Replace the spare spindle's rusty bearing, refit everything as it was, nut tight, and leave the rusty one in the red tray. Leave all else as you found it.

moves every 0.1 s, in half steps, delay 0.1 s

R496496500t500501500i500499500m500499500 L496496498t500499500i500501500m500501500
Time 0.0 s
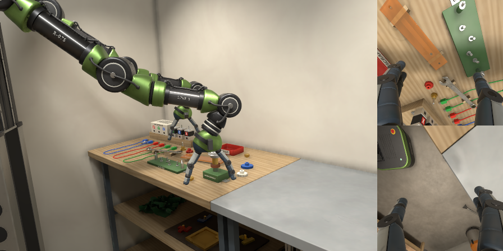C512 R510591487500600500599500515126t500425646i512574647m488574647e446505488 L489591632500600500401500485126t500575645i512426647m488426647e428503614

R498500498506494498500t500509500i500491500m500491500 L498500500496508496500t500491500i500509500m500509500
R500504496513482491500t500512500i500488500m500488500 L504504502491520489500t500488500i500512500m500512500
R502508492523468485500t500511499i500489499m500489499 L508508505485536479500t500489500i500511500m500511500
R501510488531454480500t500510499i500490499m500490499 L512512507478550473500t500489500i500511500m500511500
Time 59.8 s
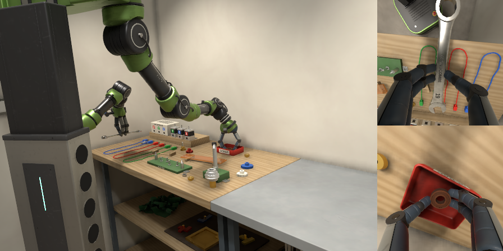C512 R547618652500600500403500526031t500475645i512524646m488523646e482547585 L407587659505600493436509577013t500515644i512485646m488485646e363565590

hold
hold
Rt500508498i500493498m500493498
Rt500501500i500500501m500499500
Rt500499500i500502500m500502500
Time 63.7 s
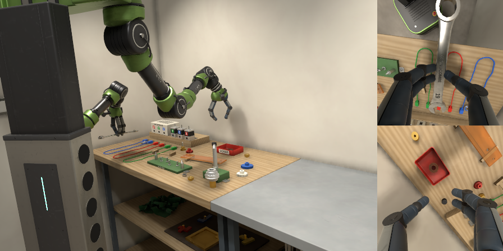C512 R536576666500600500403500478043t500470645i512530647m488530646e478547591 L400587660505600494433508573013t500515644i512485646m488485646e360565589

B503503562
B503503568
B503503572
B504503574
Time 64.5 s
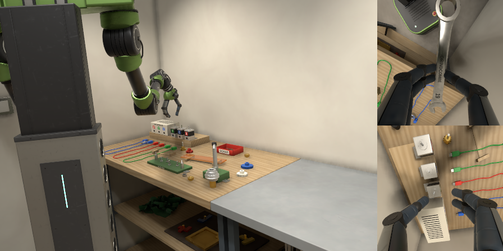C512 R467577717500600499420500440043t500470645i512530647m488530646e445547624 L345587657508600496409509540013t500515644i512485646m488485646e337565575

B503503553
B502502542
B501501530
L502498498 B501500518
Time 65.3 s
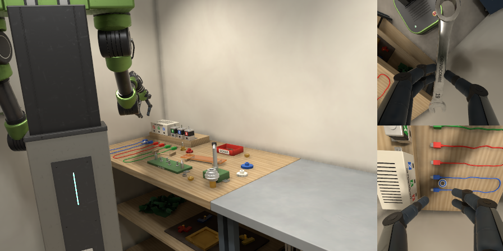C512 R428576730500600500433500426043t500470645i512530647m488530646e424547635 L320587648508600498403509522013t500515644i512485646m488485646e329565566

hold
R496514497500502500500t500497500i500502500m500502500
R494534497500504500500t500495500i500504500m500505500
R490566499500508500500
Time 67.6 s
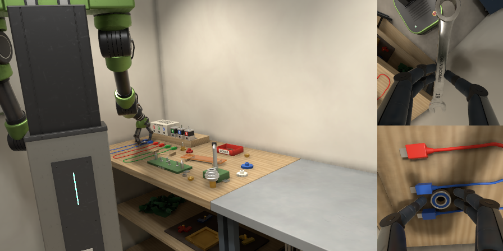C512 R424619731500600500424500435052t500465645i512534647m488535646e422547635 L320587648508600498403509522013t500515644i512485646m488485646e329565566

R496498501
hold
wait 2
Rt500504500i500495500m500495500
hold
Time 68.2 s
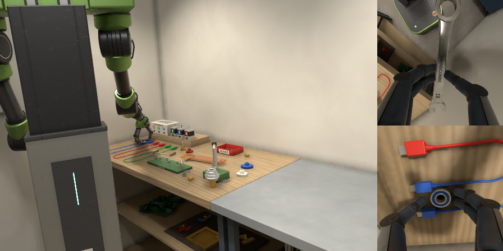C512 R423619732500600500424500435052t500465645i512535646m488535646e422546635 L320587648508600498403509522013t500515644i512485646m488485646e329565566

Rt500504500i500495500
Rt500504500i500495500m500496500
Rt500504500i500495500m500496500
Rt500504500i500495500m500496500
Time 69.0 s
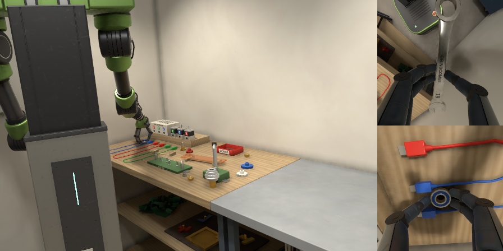C512 R423619732500600500424500435035t500474645i512526647m488525646e422546635 L320587648508600498403509522013t500515644i512485646m488485646e329565566

Rt500508498i500494498m500495499
Rt500515495i500490497m500491497
R500490498t500516495i500488497m500489497
R499472496t500515495i500487496m500488496
R491450491500498500500m500488497
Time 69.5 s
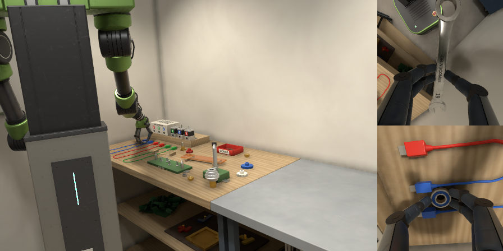C512 R423618732500600500424500435032t500476644i512525646m488524646e422546635 L320587648508600498403509522013t500515644i512485646m488485646e329565566

R478430481500494500500
R457430464500488500500
R433448442500484500500
R415468428500480500500
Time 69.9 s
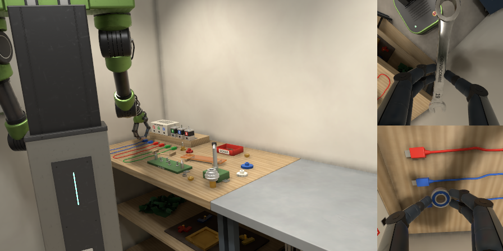C512 R420608729500600500426500433031t500476644i512524646m488524646e421550631 L320587648508600498403509522013t500515644i512485646m488485646e329565566

R406482420500476500500
R402488418500474500500
R401492415500474500500
R402492418498476500500
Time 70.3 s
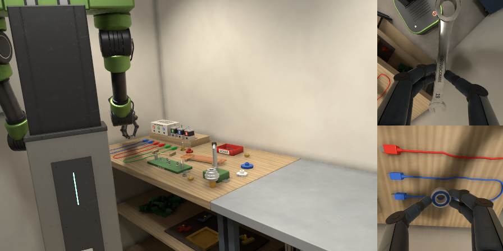C512 R404604715500600501436501423031t500476644i512524646m488524646e417558619 L320587648508600498403509522013t500515644i512485646m488485646e329565566

R408492422498478500500
R422494435498480500500
R440496449500486500500
R462496466500490500500
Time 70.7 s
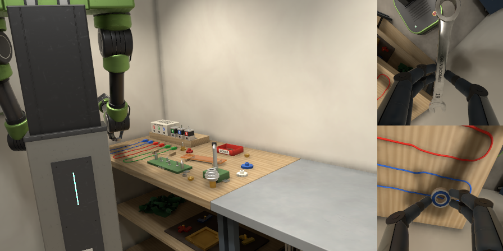C512 R388603702501600500448501415031t500476644i512524646m488524646e414562609 L320587648508600498403509522013t500515644i512485646m488485646e329565566

hold
hold
hold
hold
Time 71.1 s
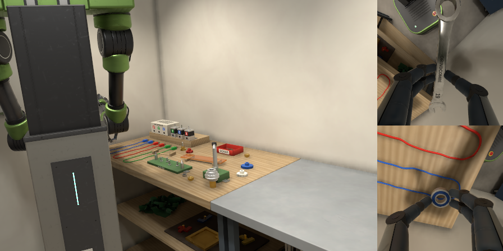C512 R383603698501600500451501413031t500476644i512524646m488524646e413563606 L320587648508600498403509522013t500515644i512485646m488485646e329565566

R500498498
hold
R500490498e499492504 L500490498e500492502
R500478498e499478504 L500478498e500480502
R500462498e499462504 L500462498e500462502
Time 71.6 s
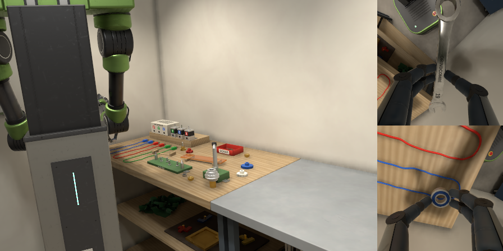C512 R383603698501600500451501413031t500476644i512524646m488524646e413562606 L320587648508600498403509522013t500515644i512485646m488485646e329565566

R500448498e499452504 L500448498e499452504
R501436496e497448506 L501436496e499448508
R501438496e497448506 L501438496e499448506
R500444498e497448504 L500444498e499448504
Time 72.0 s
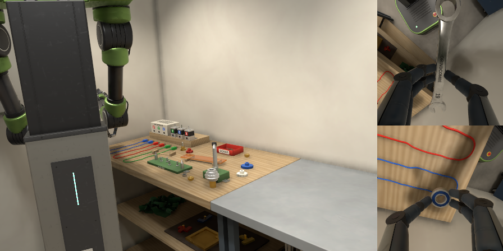C512 R383594698500600500451501413031t500476644i512524646m488524646e413555606 L320579648508600498403509521013t500515644i512485646m488485646e329557566

R500448498e499448504 L500446498e499448504
R500448498e499448504 L500448498e499448504
R500448498e499448504 L500448498e499448504
R500448498e499448504 L500448498e499448504
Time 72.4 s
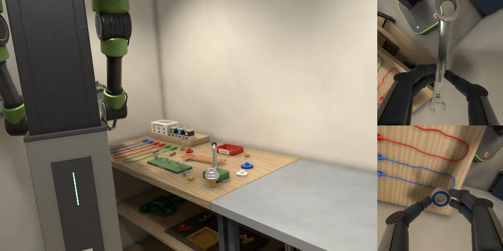C512 R383585698500600500451501413031t500476644i512524646m488524646e413546607 L320569648508600498403509522013t500515644i512485646m488485646e329548566

R500448498e499448504 L501448496e500448502
R501448496e499448504 L501448496e500448502
R501448496e499448504 L501448496e500448502
R501454496e500448502 L500452498e500450502
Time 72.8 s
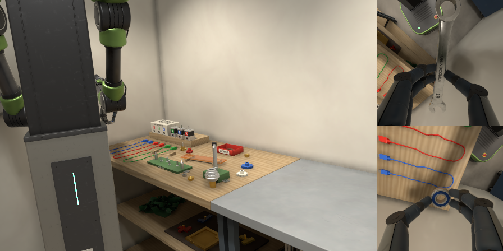C512 R383575698500600500451501413031t500476644i512524646m488524646e413537607 L320560648508600498403509522013t500515644i512485646m488485646e329539566

R500464498e500452502 L500464498e500452498
R500478498e500468502 L500480498e500470498
R500490498
hold
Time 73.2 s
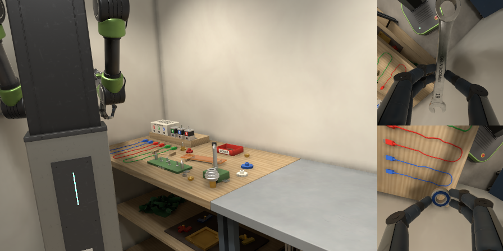C512 R383569698500600500451501413031t500476644i512524646m488524646e413529606 L320553648508600498403509522013t500515644i512485646m488485646e329531566

hold
hold
B500500499
B499500494
B498500486
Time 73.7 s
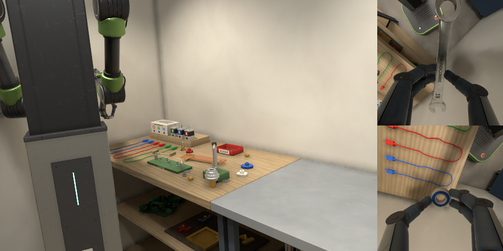C512 R383569698501600500451501413031t500476644i512524646m488524646e413528606 L320553648508600498403509522013t500515644i512485646m488485646e329531566

B497500478
B496500471
B495501463
B494501456
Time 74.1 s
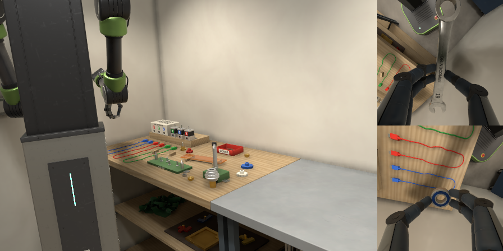C512 R393569696501600500446501416031t500476644i512524646m488524646e418528603 L328553650508600497404509528013t500515644i512485646m488485646e331531568

B493501449
B493501444
B492501438
Rt500514496m500487496 B491501433
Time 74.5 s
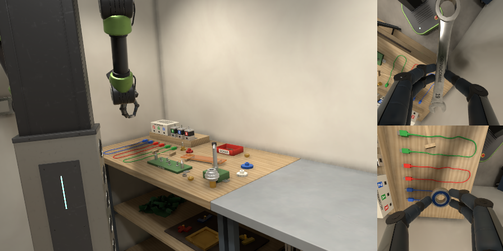C512 R419569690501600500434501425031t500476644i512524646m488524646e429529595 L346553655508600496410509542013t500515644i512485646m488485646e337531573

B490501428
B490502425
L499496496 B490502422
B489502420
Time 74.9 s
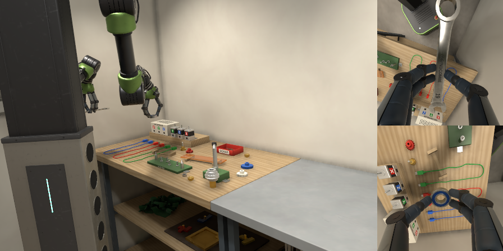C512 R452569675500600500419500441031t500476644i512524646m488524646e441528580 L374553657507600494421509561013t500515644i512485646m488485646e347531579

B489501419
B489501419
B490502419
B490502420
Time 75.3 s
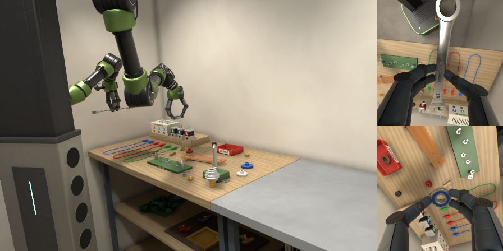C512 R486569650501600500407500463031t500476644i512524646m488524646e451528560 L405553651505600493438509578013t500515644i512485646m488485646e360531582

B490502422
B490501425
B490501429
B491501433
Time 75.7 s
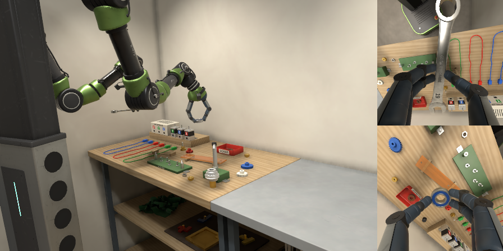C512 R511569618500600500401500487031t500476644i512524646m488524646e456528539 L433553638503600492459509591013t500515644i512485646m488485646e373531583

B491501437
B492501442
B493501449
B494501456
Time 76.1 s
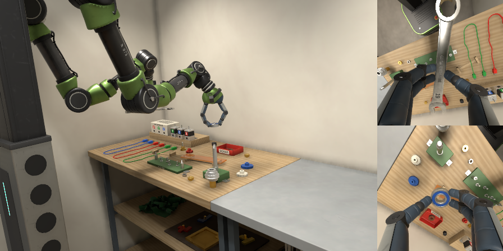C512 R525569588500600500400500506031t500476644i512524646m488524646e456528521 L453553623502600492478509597013t500515644i512485646m488485646e383531580

B495501463
B496501470
B497500478
B498500486
